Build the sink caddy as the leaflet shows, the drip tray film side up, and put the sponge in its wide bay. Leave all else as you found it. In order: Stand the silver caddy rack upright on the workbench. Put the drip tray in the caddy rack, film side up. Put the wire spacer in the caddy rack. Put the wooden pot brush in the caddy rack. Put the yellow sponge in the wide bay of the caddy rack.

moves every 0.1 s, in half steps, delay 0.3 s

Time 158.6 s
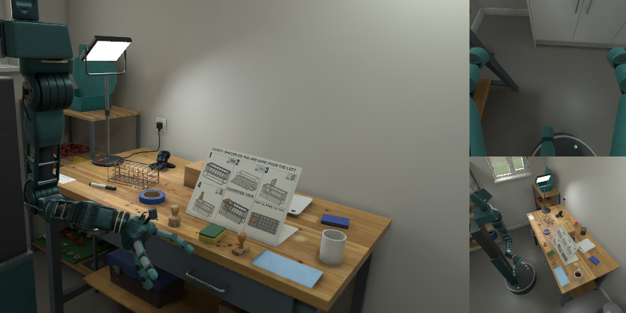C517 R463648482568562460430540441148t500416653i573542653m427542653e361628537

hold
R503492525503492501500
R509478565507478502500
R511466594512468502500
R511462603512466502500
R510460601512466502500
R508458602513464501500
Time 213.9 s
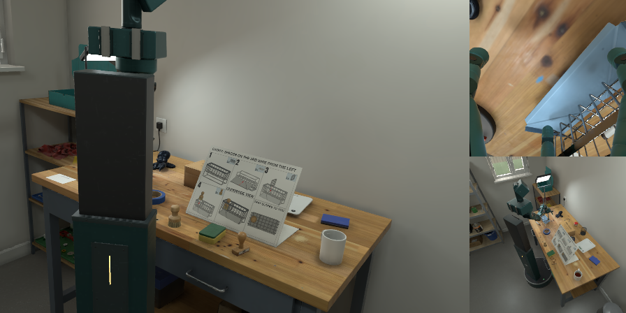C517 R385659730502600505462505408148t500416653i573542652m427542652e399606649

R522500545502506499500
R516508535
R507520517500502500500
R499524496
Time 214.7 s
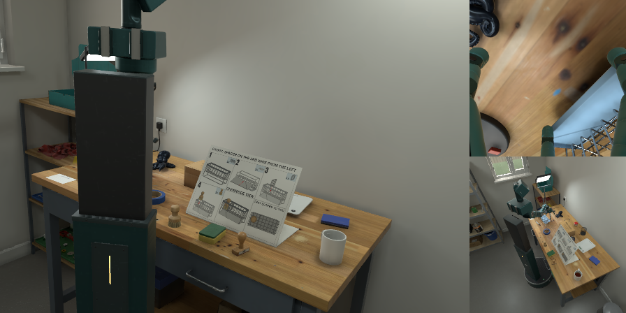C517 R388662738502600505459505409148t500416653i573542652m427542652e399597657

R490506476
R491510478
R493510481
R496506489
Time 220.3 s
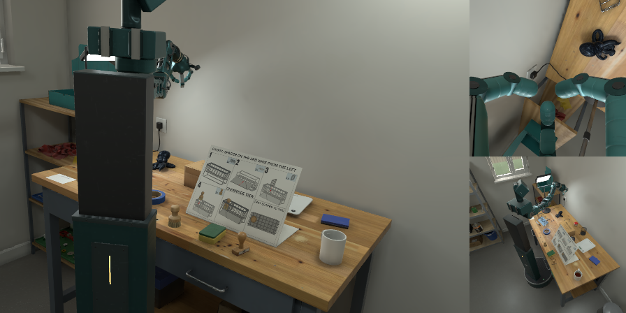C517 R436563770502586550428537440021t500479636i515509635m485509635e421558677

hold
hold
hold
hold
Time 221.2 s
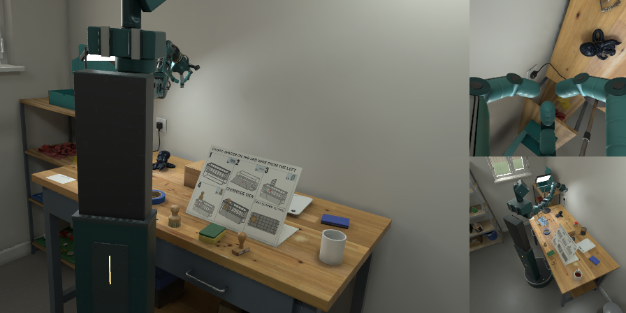C517 R435563771502586551428537441022t500481637i517510636m483510636e421558677

R500546500e500544500
R500550500e499548498
R502544499e500542500
R500534500e500536500
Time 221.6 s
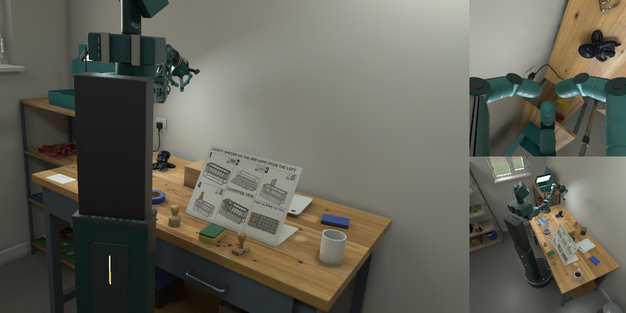C517 R435569771502586551428537440022t500481637i517510636m483510636e421563677

R500534500e500536500
R500540500e500540500
R500540500e500540500
R500540500e500540500
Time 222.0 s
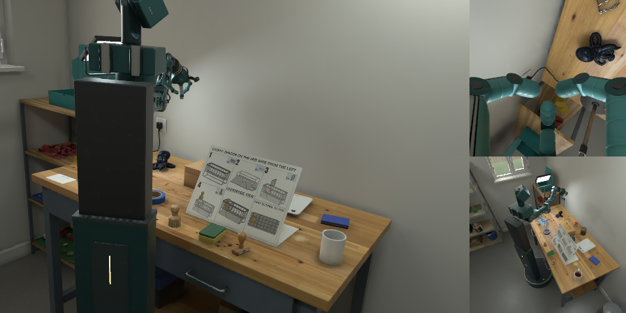C517 R436577771502586551428537440022t500481637i517510636m483510636e421572676

R500538500e500538500
R500538500e500538500
R500538500e500538500
R500538500e500538500
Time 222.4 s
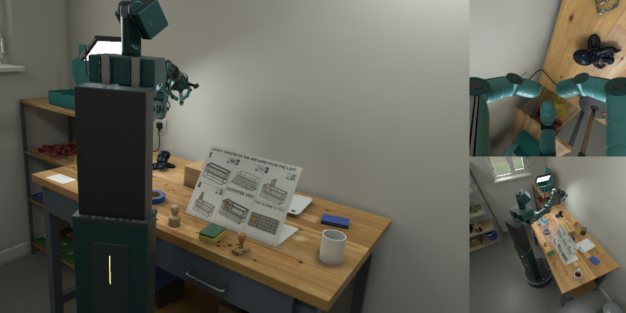C517 R436586771502586551428537441022t500481637i517510636m483510636e421580676

R500536500e500536500
R500534500e500534500
R499532498e500534500
R499534498e499534503
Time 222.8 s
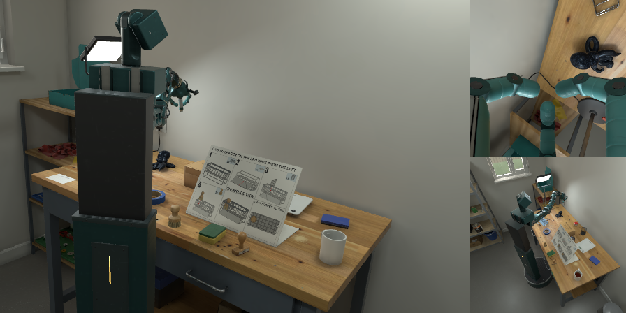C517 R436594771502586551428537441022t500481637i517510636m483510636e421588676

R500538500e500538500
R500538500e500538500
R500536500e500536500
R500536500e500536500
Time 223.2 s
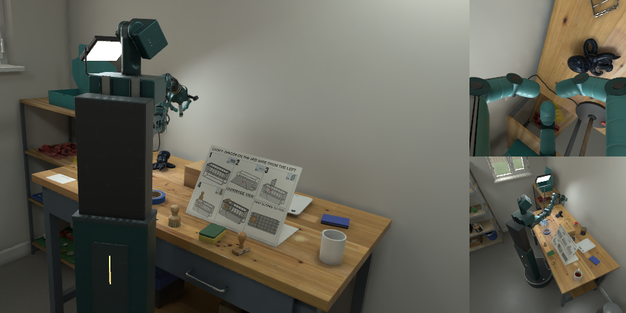C517 R435601770502586551428537441022t500481637i517510636m483510636e421595676

R500538500e500538500
R500540500e498540501
R500540500e500540500
R500538500e499536503
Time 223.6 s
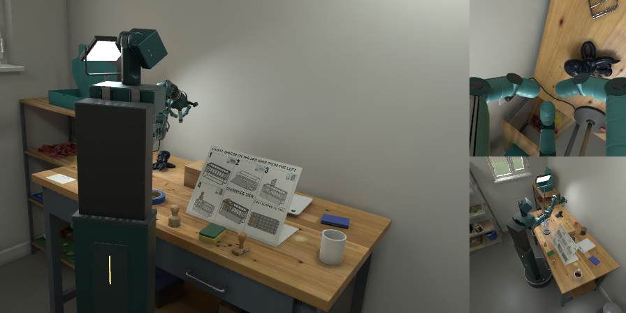C517 R435609770502586551428537440022t500481637i517510636m483510636e421603676

R500538500e500538500
R500538500e500538500
R500536500e500536500
R500530500e501530502
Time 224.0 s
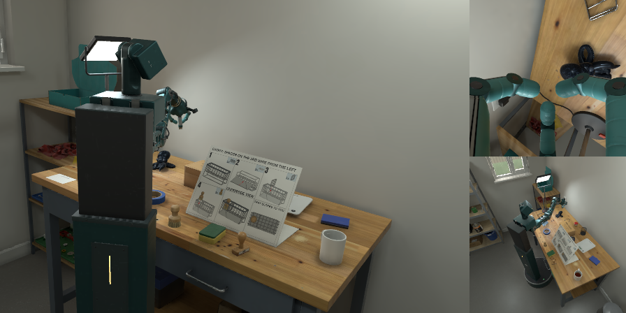C517 R435617771502586551428537441022t500481637i517510636m483510636e421611676

R500520500e501524502
R500510500
hold
hold
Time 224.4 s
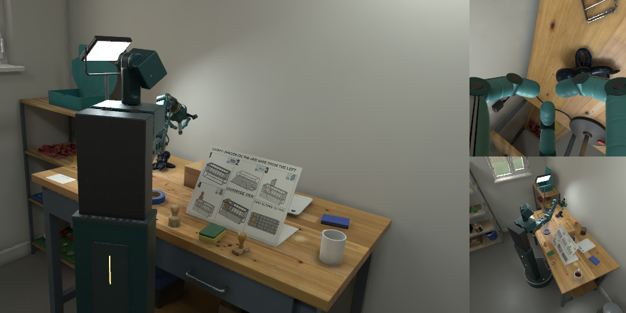C517 R435624771502586551428537441022t500481637i517510636m483510636e421618676

hold
hold
B502500500
B511500500
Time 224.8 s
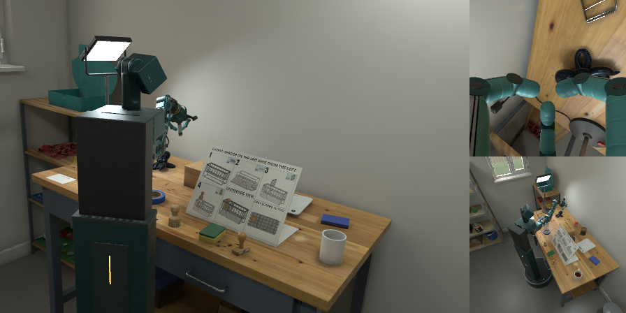C517 R435625771502586551428537441022t500481637i517510636m483510636e421620677

B524500499
R498504505 B531500494
B525499489
hold
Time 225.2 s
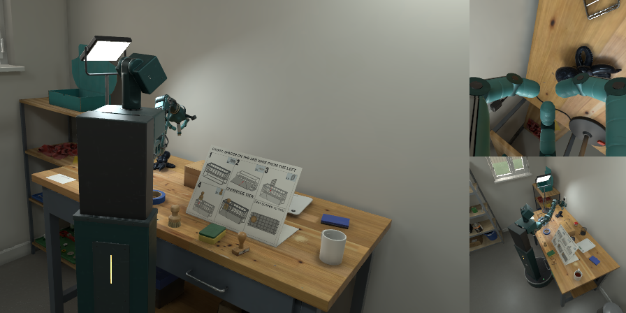C517 R433625772501586551429537440022t500481637i517510636m483510636e420620678

hold
hold
hold
hold
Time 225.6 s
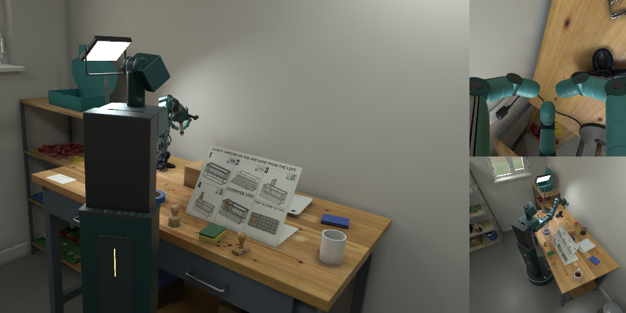C517 R437627783502587550428536440022t500481637i517510636m483510636e421620688

hold
hold
hold
R521524487495502504500 B500500500
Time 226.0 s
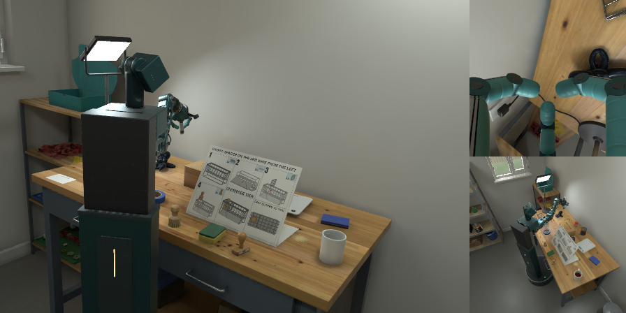C517 R436626781502586550428537441022t500481637i517510636m483510636e422620687

R540556486488504507500
R554576483481506507500
R552572479481506505500
R548570470478506504500
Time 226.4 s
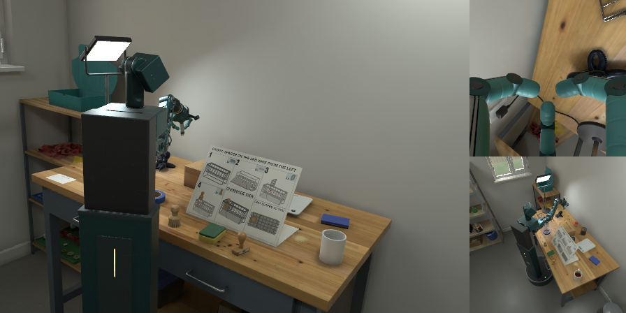C517 R438629780501587548427534440022t500481637i517510636m483510636e422621687

R544566465476506505500
R544568465474506506500
R543566468476504505500
R529542480486502503500
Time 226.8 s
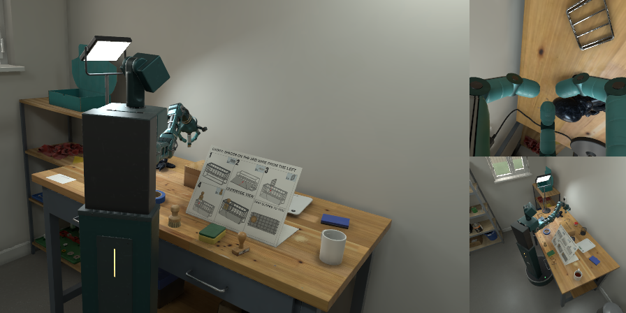C517 R449644775499594535424522439022t500481637i517510636m483510636e429625686

R510516492
hold
hold
hold
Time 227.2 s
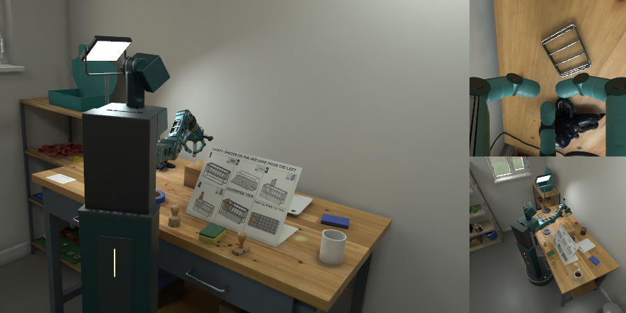C517 R456655769497597523422512439022t500481637i517510636m483510636e434626685

hold
R502498499
R502498499
hold
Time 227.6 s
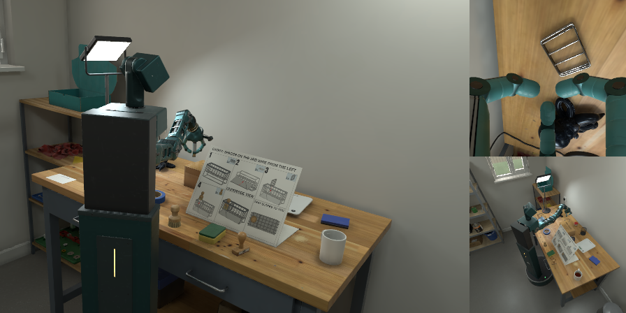C517 R455655769497597523422512439022t500481637i517510636m483510636e434627685

hold
R500528504498500501500
R501554508
R500570511
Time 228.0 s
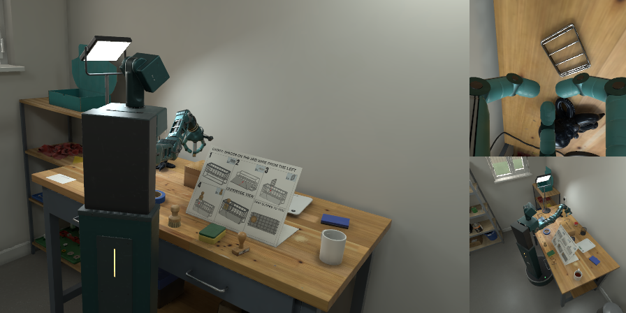C517 R456654769497597523422512439022t500481637i517510636m483510636e434627685

R501566513499498498500
R500562511
R498554507
R500546504
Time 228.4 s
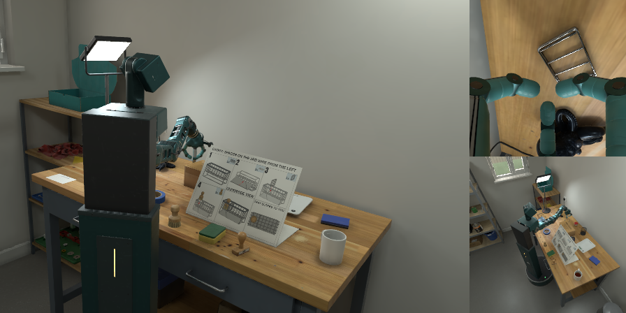C517 R456665770497597522422511439022t500481637i517510636m483510636e434628684

R500536504
R501522502
hold
hold
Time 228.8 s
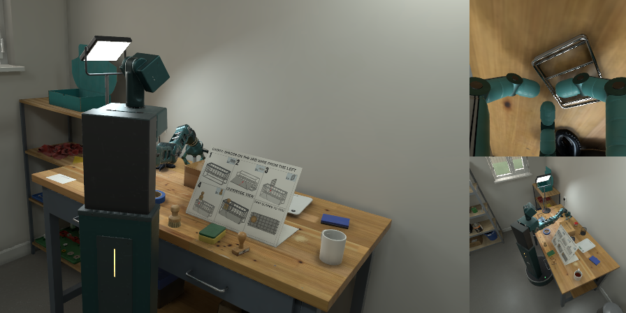C517 R456675772497598522422511438022t500481637i517510636m483510636e433630684

R500502500t500505500i496498500m504498500
hold
Rt500505500m504497500
Rt500504500i496498500m504497500
Rt500504500i496498501m504497500
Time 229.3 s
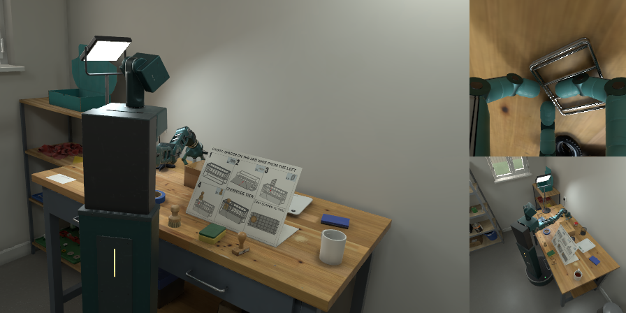C517 R456677772497598522422511438021t500482637i516509636m484509636e433631684

Rt500504500m504497500
Rt500505500i496498500m505497500
Rt500505500i500500499m505497500
Rt500505499i500500499m505497499
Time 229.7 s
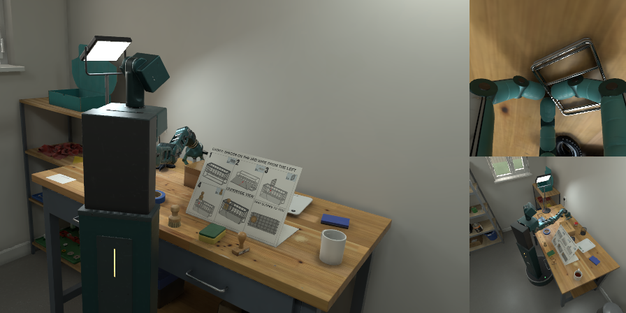C517 R456677772497598522422511438010t500487637i512507636m489507637e433631684

Rt500502498i496498497m503498497
Rt500503497i493496496m505497495
Rt500502497
Rt500503498
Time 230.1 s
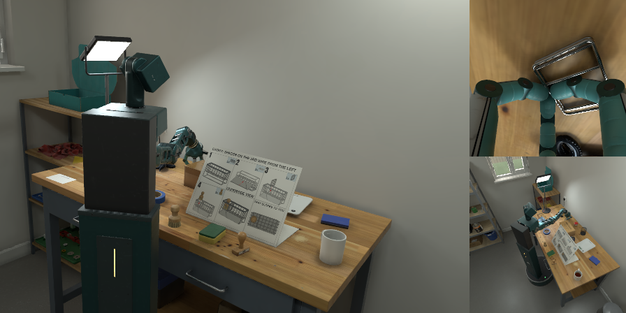C517 R456677772497598522422511438003t500492637i511506637m493504638e433631684

Rt500504498i493496497m506497496
Rt500504498
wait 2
R499488498
R500474496
R502460493503500501500t500503498i495497496m505497496
R504452488505500502500
R504448483510500503500
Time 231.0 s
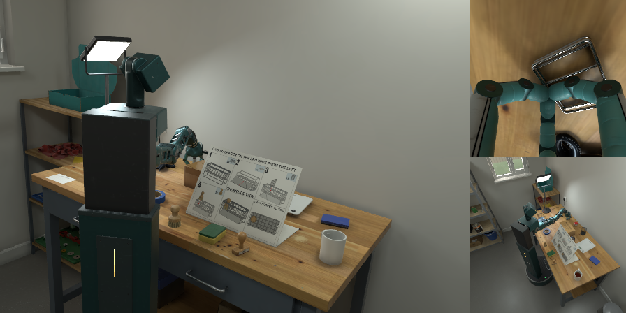C517 R456676772497598522422511438000t500493636i509505637m493504637e433631684

R504450483516500502500
R502452484525500503500
R502456484530498505500
R502456484533500506500
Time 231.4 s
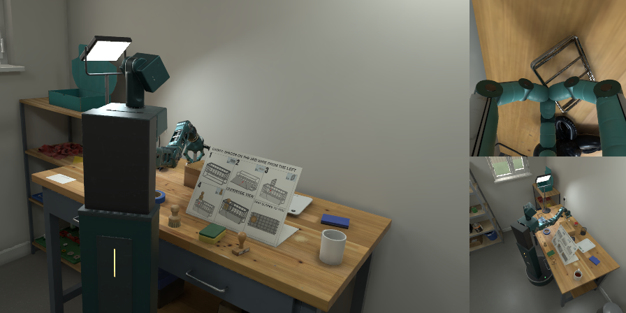C517 R456666769496596527422514439000t500493636i508505637m493504637e434635682

R502456484535500506500
R502458484535500508500
R503462486533500506500
R501474491521500505500
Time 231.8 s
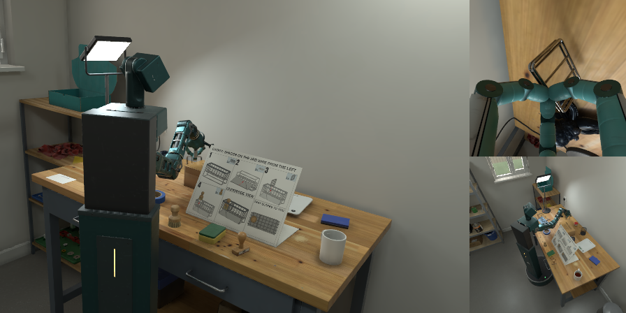C517 R457656767493588547421524443000t500493636i508505636m493504637e436646677

hold
hold
hold
hold
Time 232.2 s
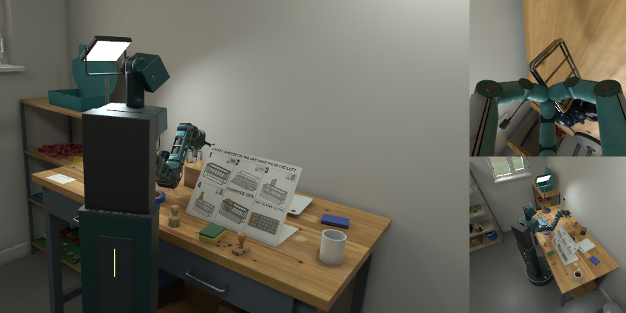C517 R457650765490577563421532448000t500493636i508505636m493504637e437655672

R503470492500498500500
R507442486
R510422483502498499500
R509430484500496500500i495497497
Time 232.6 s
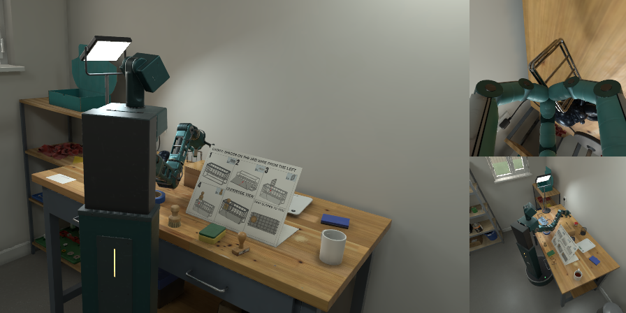C517 R457650765490577563421532448000t500493636i508505636m493504637e437655672

R506454489
hold
hold
hold
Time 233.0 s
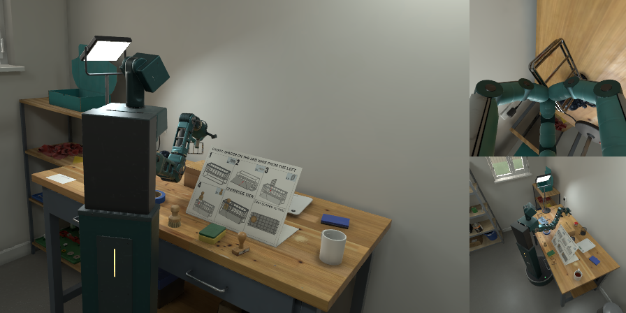C517 R459635761489577563422532447000t500493636i508505637m493504637e440649675

hold
R500498500
R500492500e500494500
R500480500e500482500
R500468500e500468500
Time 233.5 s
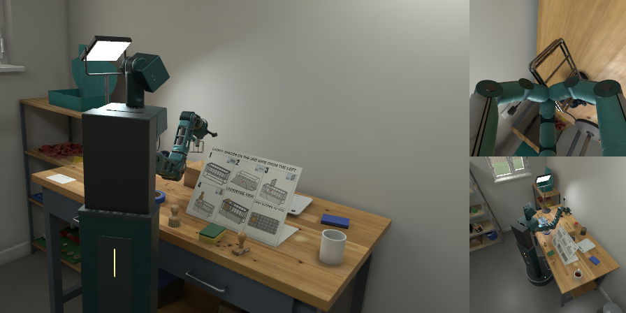C517 R459635761488577563422532446000t500493636i508505637m493504637e440647675

R499456498e500458500
R499446498e501450502
R500442500e501446504
R500450500e501450502
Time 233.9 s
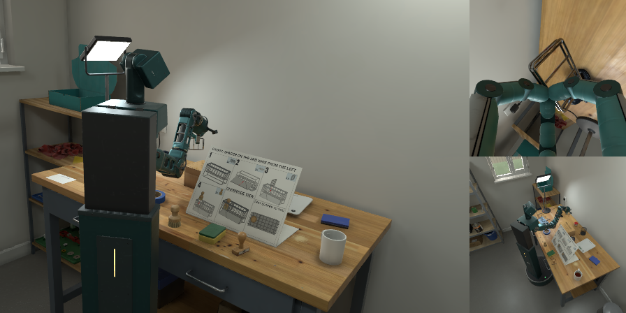C517 R459630761488577563422532446000t500493636i508505637m493504637e440644676

R500456500e500456500
R500458500e500458500
R500458500e500460500
R500460500e499462498
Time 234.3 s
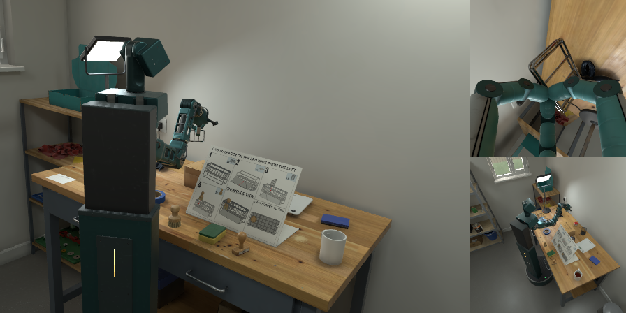C517 R459620761488577563422532446000t500493636i508505637m493504637e441633676

R500460500e499460498
R500456500e500456500
R499456498e500458500
R499456498e500458500
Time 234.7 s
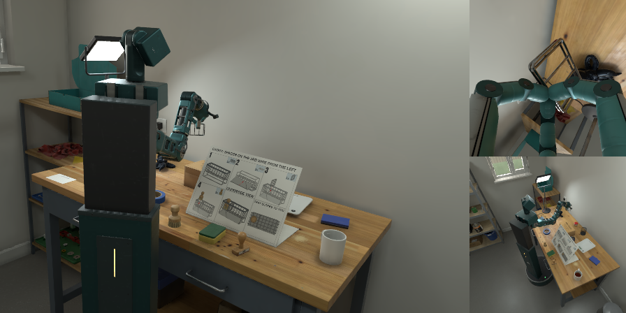C517 R459612761488577563422532446000t500493636i508505637m493504637e441625676

R500458500e500458500
R500460500e499460498
R500464500e499462498
R500470500e498468494
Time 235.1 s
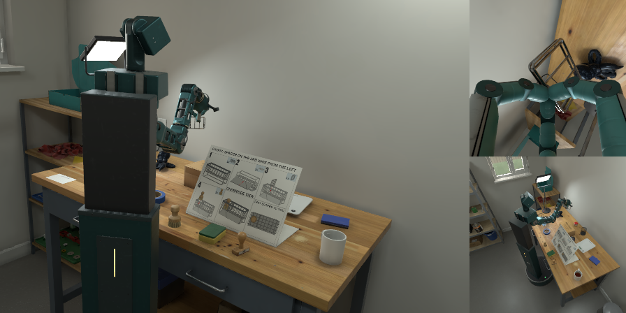C517 R459602761488577563422532446000t500493636i508505637m493504637e441616676

R500482500e499480496
hold
hold
hold
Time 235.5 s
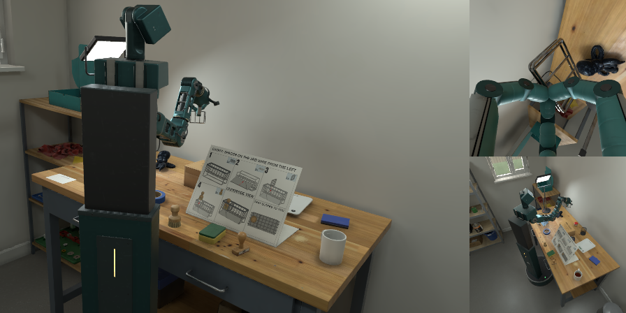C517 R459595761488577563422532446000t500493636i508505637m493504637e440608676

hold
hold
R462512480500488500500
R428528464503478501500
R406540453503472501500
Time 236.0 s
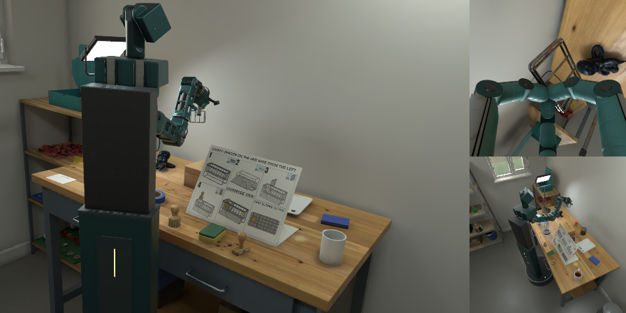C517 R459595761488577563422532446000t500493636i508505637m493504637e440607675

R406538453503472501500
R406538453500472500500
R409538454500474500500
R408538452501474502500
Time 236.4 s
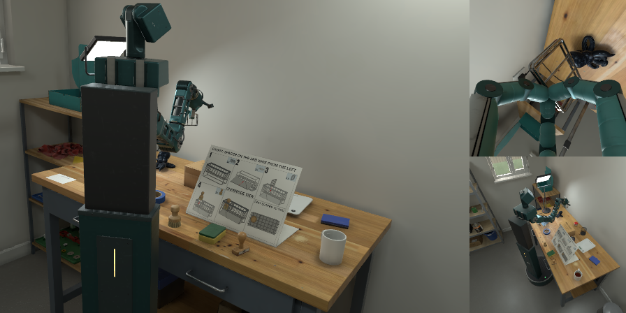C517 R447600756481576562429533438000t500493636i508505637m493504637e437615672

R406536453501474502500
R406534453501474502500
R406534453501474502500
R408536452501472502500
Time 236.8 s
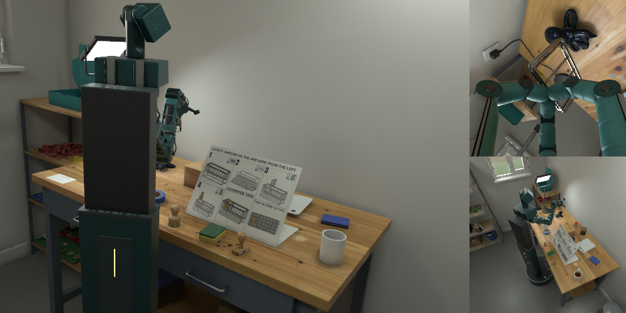C517 R428607746470575558441533426000t500493636i508505637m493504637e430626665

R410536452501472502500
R410534452501472502500
R409534450501472502500
R411534449499470503500
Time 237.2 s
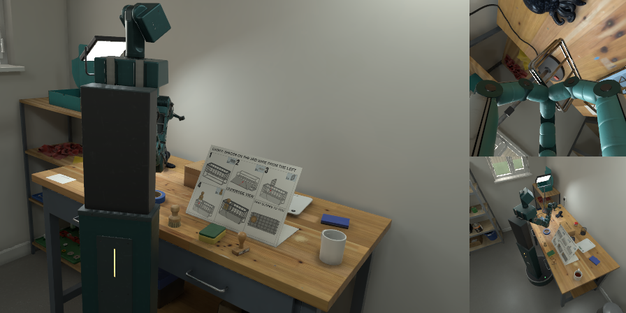C517 R411614738460575553453534418000t500493636i508505637m493504637e422634657

R410534447499470503500
R412534446501468502500
R415536443501468502500
R417536442501468502500
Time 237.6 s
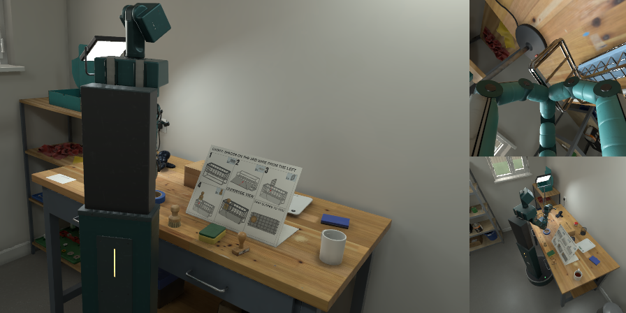C517 R389622726449574543472534410000t500493636i508505637m493504637e417640648

R422534445501470502500
R451522463501480502500
R482508486
hold
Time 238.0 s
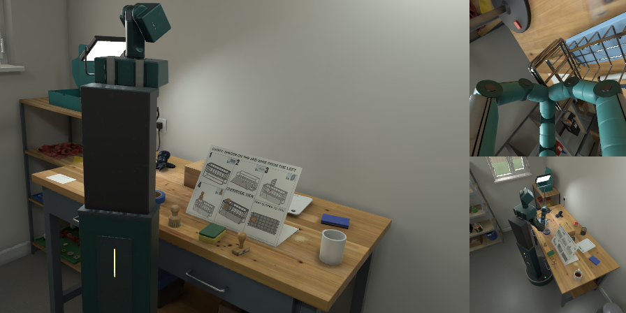C517 R371629714440573531493534406000t500493636i508505637m493504637e413644639

hold
R501504502498500501500
R498510501
R498512501498502501500
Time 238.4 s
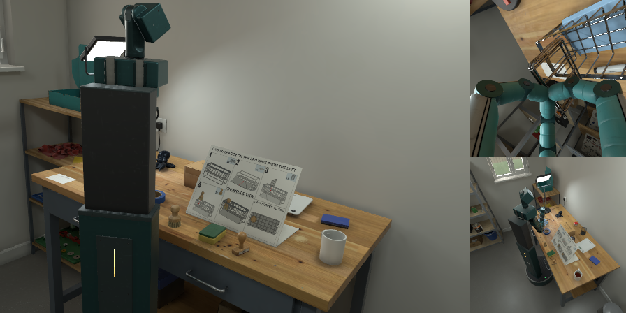C517 R365632709437573526501534406000t500493636i508505637m493504637e412646636

R500512500
R500514500
R500516500
R500516500
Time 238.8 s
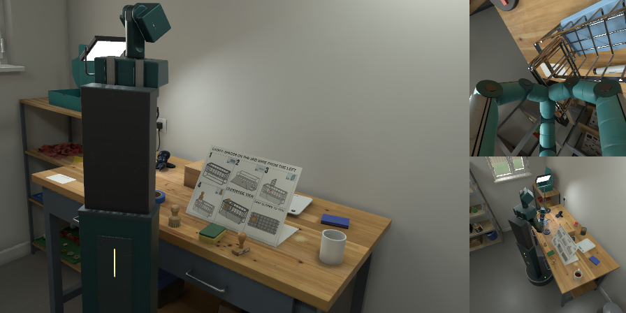C517 R364634710437573526500533406000t500493636i508505637m493504637e412646635

R502516499
R500510500
R500504500
hold
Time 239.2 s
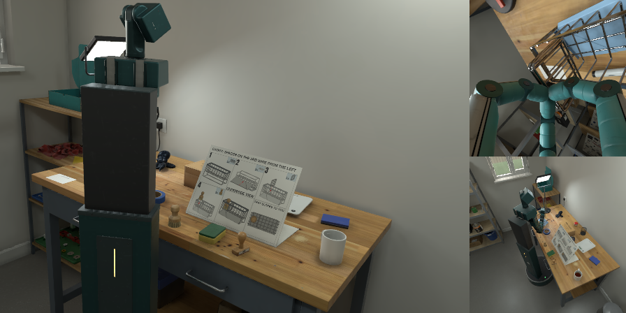C517 R364637710437573526500533406000t500493636i508505637m493504637e412647633

hold
hold
R500520500
R500540500
R502550499
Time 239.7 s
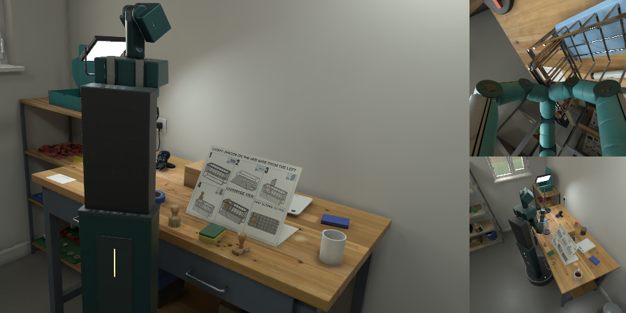C517 R364638710437573526500533406000t500493636i508505637m493504637e413648632

R502546499
R502540499
R500532500
R500518500
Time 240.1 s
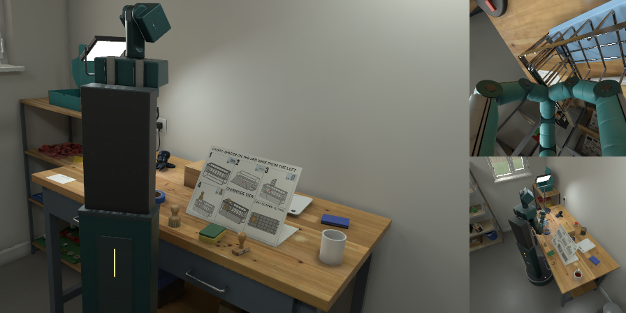C517 R364644710437573526500533406000t500493636i508505637m493504637e414649628

hold
hold
hold
Rt500500499i498499498m502499498
